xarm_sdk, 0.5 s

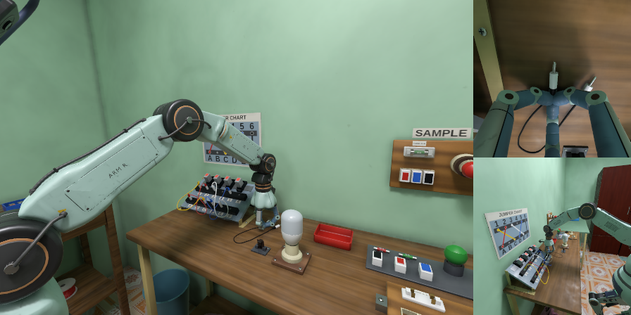R 576 -153 1, 1 0 -100, -46 -89 0, 0, tips 0 -6 133, 5 4 133, -6 4 133. Base. Camera -100 -491 418, 82 55 -19, 55 -84 -5
arm.set_servo_cartesian([575.8, -153.0, 0.5, -179.7, -0.8, -27.2])
arm.set_gripper_position(0)
arm.move_thumb(0.0, -5.6, 133.5)
arm.move_index(5.4, 4.5, 133.5)
arm.move_middle(-5.7, 4.2, 133.1)
base.move(0.0, 0.0, 0.0)

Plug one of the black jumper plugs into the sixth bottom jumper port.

arm.set_servo_cartesian([574.4, -150.4, 19.5, -181.3, -1.9, -24.7])
arm.move_thumb(0.0, 5.3, 124.5)
arm.move_index(-8.6, -4.5, 120.5)
arm.move_middle(7.3, -4.8, 121.1)
base.move(-0.1, 0.0, 0.0)
